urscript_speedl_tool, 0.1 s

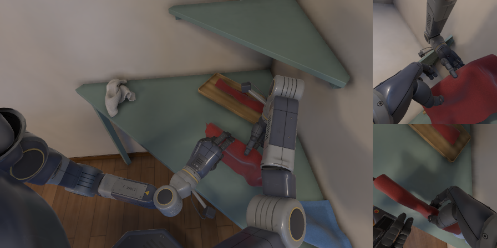R 169 645 362, -47 71 -52, 47 71 54, 14, tips 14 25 125, 24 54 126, 6 55 125, -10 42 56, -22 42 51. L 91 623 359, 56 53 63, -35 85 -40, 54, tips 15 -12 124, 23 -82 125, 6 -81 125, -10 -40 66, -22 -39 59. Base. Camera 776, -4 81 59, 100 5 0

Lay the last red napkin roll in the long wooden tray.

speedl(in_tool([0.000, 0.000, 0.000, 0.00, 0.00, 0.00]), a=5) # right
rq_move(255) # right
set_thumb([0.000, 0.000, 0.000]) # right
set_index([0.000, 0.000, 0.000]) # right
set_middle([0.000, 0.000, 0.000]) # right
set_ring([0.000, 0.000, 0.000]) # right
set_little([0.000, 0.000, 0.000]) # right
speedl(in_tool([0.003, -0.016, 0.035, 0.00, 0.00, 0.00]), a=5) # left
rq_move(110) # left
set_thumb([0.000, 0.000, 0.000]) # left
set_index([0.000, 0.000, 0.000]) # left
set_middle([0.000, 0.000, 0.000]) # left
set_ring([0.000, 0.000, 0.000]) # left
set_little([0.000, 0.000, 0.000]) # left
set_base([0.000, 0.000, 0.00])
